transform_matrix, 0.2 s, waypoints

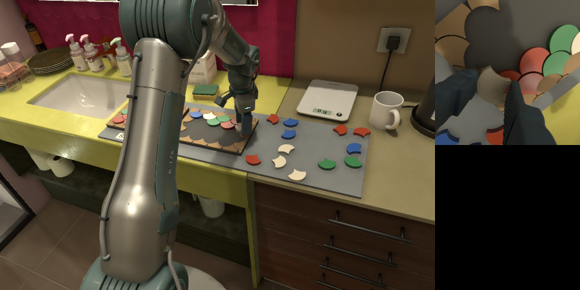R 653 74 883, 19 13 -97, 79 57 23, 37. Base. Camera -76 -242 1500, 65 37 -67, 40 -91 -12
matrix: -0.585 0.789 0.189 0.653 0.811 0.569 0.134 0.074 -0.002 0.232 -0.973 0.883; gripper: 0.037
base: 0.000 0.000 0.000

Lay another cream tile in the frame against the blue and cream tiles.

matrix: 0.023 0.968 0.252 0.661 1.000 -0.020 -0.015 0.154 -0.010 0.252 -0.968 0.883; gripper: 0.032
base: 0.001 0.000 0.000
